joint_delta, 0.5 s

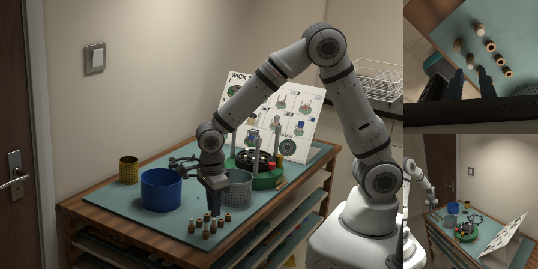R joints -36 24 115 -4 47 -20, 427 250 89, -6 -10 -99, 85 -53 1, 24. Torso joints 508. Base. Camera -226 1359 815, 50 -79 -36, -83 -55 5

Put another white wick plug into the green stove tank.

R500512505499483495500
